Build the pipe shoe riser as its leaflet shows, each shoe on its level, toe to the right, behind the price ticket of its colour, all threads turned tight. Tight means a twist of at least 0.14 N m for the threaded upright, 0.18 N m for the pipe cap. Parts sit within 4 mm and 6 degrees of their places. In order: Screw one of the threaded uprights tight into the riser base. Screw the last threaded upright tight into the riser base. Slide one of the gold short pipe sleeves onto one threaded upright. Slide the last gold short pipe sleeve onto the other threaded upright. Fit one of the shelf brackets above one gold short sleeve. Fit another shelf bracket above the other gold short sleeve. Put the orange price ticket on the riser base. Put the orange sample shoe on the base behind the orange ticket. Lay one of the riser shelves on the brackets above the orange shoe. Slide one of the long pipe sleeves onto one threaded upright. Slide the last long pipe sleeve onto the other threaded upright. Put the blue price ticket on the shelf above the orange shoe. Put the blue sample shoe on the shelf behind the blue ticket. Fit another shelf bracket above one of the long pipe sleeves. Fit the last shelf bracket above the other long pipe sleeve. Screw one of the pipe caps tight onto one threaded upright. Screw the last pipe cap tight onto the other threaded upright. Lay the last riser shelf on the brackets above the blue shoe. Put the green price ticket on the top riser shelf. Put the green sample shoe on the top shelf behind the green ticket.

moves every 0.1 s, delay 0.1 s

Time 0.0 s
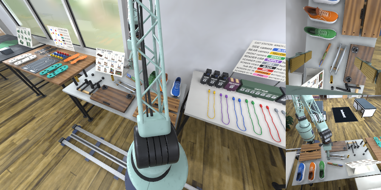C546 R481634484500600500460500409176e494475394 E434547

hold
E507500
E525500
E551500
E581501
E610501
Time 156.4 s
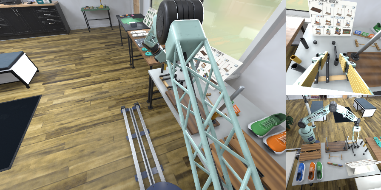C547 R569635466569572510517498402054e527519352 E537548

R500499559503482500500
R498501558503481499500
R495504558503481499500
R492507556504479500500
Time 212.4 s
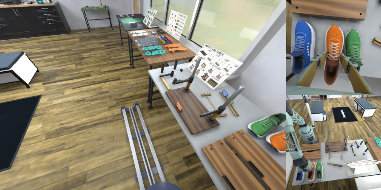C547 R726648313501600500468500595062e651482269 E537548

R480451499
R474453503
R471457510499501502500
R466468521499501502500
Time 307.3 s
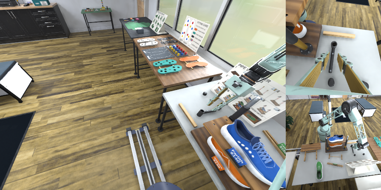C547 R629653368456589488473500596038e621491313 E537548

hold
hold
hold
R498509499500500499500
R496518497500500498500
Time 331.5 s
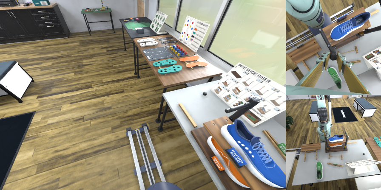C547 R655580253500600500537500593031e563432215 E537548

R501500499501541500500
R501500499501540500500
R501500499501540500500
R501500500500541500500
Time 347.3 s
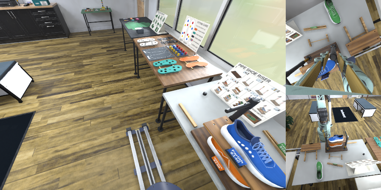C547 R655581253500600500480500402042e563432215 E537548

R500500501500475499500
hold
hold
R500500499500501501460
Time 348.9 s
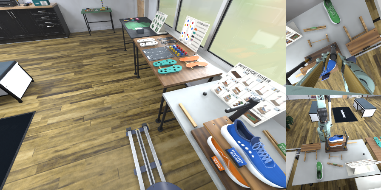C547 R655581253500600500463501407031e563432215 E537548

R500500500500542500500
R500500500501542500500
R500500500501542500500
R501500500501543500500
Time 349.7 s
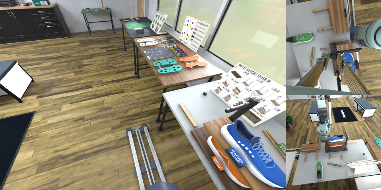C547 R655581253500600501400500506031e563432215 E537548

R501500500500542500500
R500500500501542500500
R501500500501542500500
R500500500501542500500
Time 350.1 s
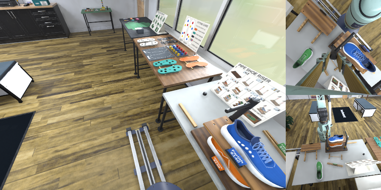C547 R655581253501600500423500563031e563432215 E537548

R501500500500543501500
R500500500501543501500
R501500500501542501500
R500500500501542500500
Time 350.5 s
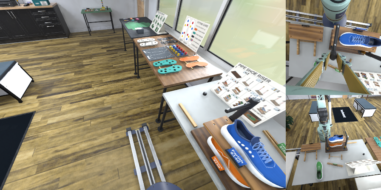C547 R654581253500600500475500597031e563432215 E537548

R501500500501542500500
R501500500501542500500
R501500500501542500500
R500500500501542500500
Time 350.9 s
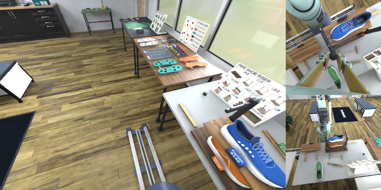C547 R655581253500600500536500593031e563432215 E537548

R500500500501542500500
R501500499501542500500
R501500499501542500500
R500500500501542500500
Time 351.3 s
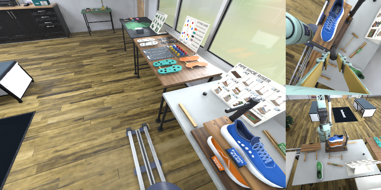C547 R655581253500600500584500555031e564432215 E537548

R500500500500543499500
R500500500500542500500
R501500499500542500500
R500500499500542500500
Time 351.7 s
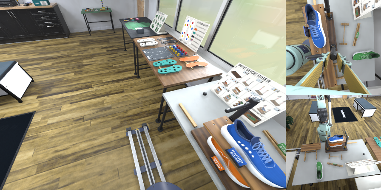C547 R655581253500600500600500496031e564432215 E537548

R500500500500542500500
R500500500500543500500
R500500500500543500500
R500500499500533500500
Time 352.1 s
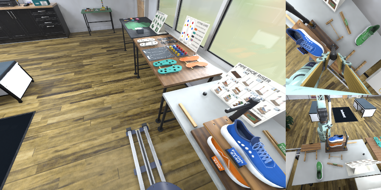C547 R655581253500600500578500438031e563432215 E537548

R500499499500516500500
hold
hold
R500499500500499500511
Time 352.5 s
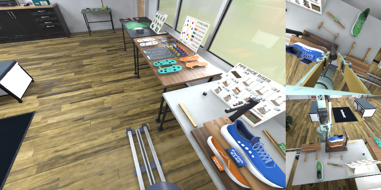C547 R655581253500600500556500417031e563432215 E537548

hold
hold
hold
R500501500500497500500
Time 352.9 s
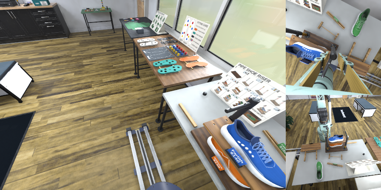C547 R655581253500600500556500417042e563432215 E537548

R500501500500483500500
R500500500500467500500
R500500500500460500500
R500500500500458500500
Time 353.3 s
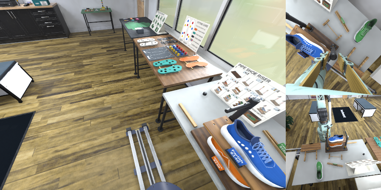C547 R655581253500600500580500439042e563432215 E537548

R500500500500458500500
R500500500500458499500
R500500500500459499500
R500500500500459500500
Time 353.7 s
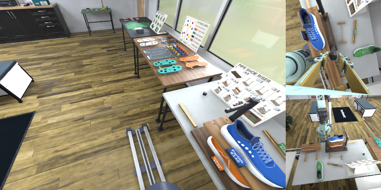C547 R655581253501600501600499497042e563432215 E537548

R500500500500458500500
R500500500500458500500
R500500500499458500500
R501500500499459500500
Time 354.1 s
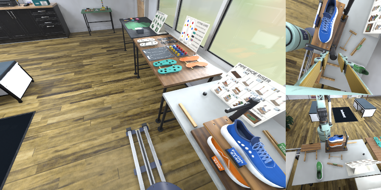C547 R655581253500600501583499555042e563432215 E537548

R500500500500459500500
R500500499500459500500
R500500500500458499500
R500500500500458499500
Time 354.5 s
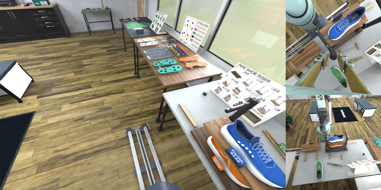C547 R655581253500600500536500593042e563432215 E537548

R499499500500458500500
R500500500500459500500
R500500500499459500500
R500500500499459499500
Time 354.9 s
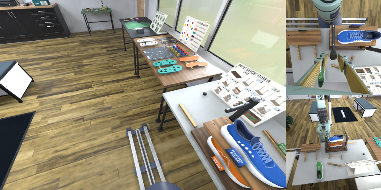C547 R655581253500600501476499597042e563432215 E537548

R501500501500458500500
R500500500500458500500
R500500500500459500500
R499500500500458500500
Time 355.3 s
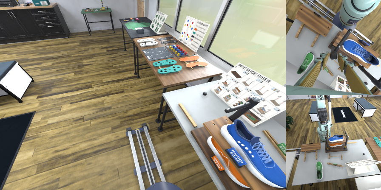C547 R655581253500600501424500565042e563432215 E537548

R500500500500458500500
R501500500500461499500
R500500500500476499500
hold
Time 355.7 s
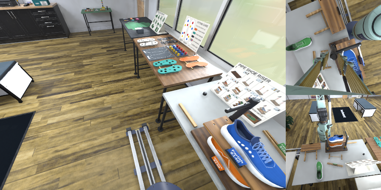C547 R655581253501600501401500513042e563432215 E537548

hold
R500500500500500500460
R500500500500500500460
R500500500500500500460
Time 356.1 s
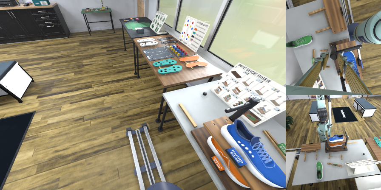C547 R655581253501600501400501510036e563432215 E537548

hold
R500500499500503500500
R500500499500518500500
R500500500500533500500
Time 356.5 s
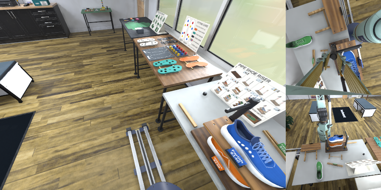C547 R655581253501600501401500514031e563432215 E537548

R500500500500541501500
R500500500500542501500
R500500500500542501500
R500500500500541501500
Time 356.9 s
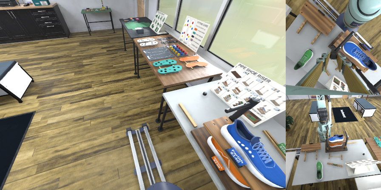C547 R655581253501600500426500567031e563432215 E537548

R500500499501541501500
R500500499501542500500
R500500500501542500500
R500500500501541500500
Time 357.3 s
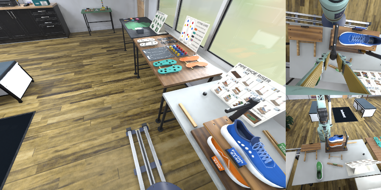C547 R655581253501600500478500598031e563432215 E537548

R500500500501542500500
R500500500501542500500
R500500500501542500500
R500500500501541500500
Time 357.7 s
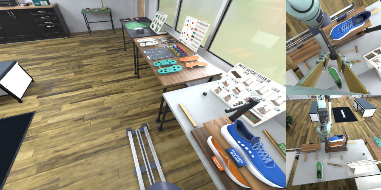C547 R655581253501600500538500592031e563432215 E537548

R500500500501541500500
R500500500501542500500
R500500500501542500500
R500500500501542500500
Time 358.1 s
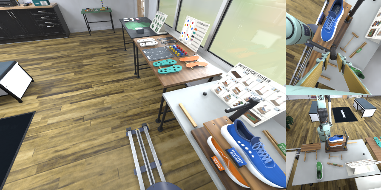C547 R655581253500600500584500554031e563432215 E537548

R500500500501542500500
R500500500501543500500
R500500500501542500500
R500500500501542500500
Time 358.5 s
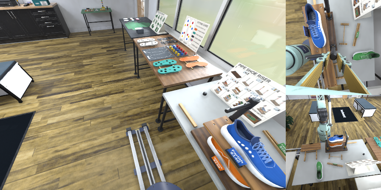C547 R655581253500600500600500496031e563432215 E537548

R500500500500543500500
R500500500500543500500
R500500500500543500500
R500500500501541500500
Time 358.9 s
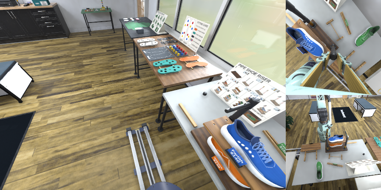C547 R655581253501600500580500439032e563432215 E537548

R501500500500526500500
R500500500500510500500
hold
hold
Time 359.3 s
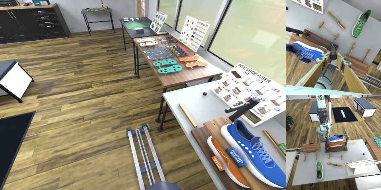C547 R655581253501600500559500419031e563432215 E537548

R500500500500502500517
hold
hold
hold
hold
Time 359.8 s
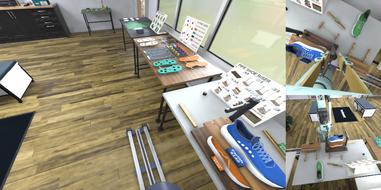C547 R655581253501600501558500418047e563432215 E537548

hold
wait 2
R500488500
R501475501
R501468506500496500500
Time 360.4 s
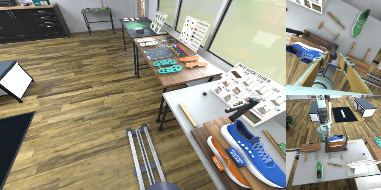C547 R654580253501600500557500418048e562432214 E537548

R504473514500491501500
R507493529500483501500
R510515542500476500500
R512529550500472500500
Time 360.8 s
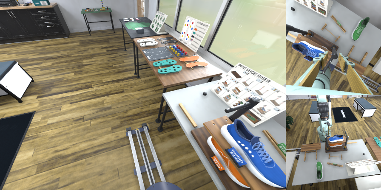C546 R656570259501600501567500426048e561431214 E537548

R511529550500471500509
R511529550501471500500
R510529550502471500500
R510529550503471500500
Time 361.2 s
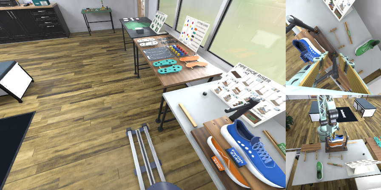C547 R661582279500600498591499459049e576434227 E537548

R509529550503471500500
R507529550503471500500
R504529550502471500500
R502530550503471499500
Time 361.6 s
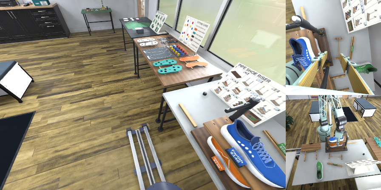C547 R664593300500600498600500500057e590440242 E537548

R500531550503471500500
R496531548503471500500
R494532549503471500500
R489531548503470499500
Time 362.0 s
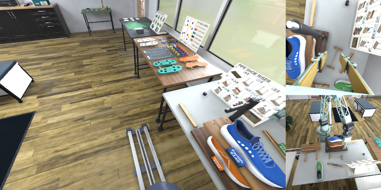C547 R664606321499600498591501541057e599447258 E537548

R487531548503471499500
R484531548502471500500
R486530549502471500500
R486529550502471500500
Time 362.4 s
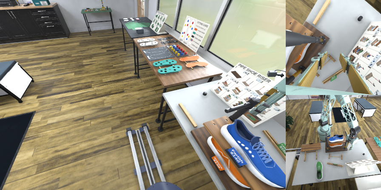C547 R659618341500600499566501575057e603455274 E537548

R487527550503471500500
R488526550503471500500
R489526551502470500500
R490526552502470500500
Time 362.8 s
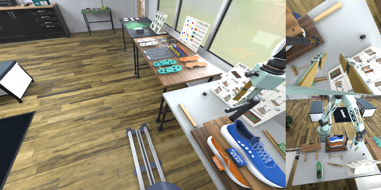C547 R654630361500600499530501595057e605465291 E537548

R491526553503471500500
R492524552503471500500
R492524553503471500500
R492524554502471500500
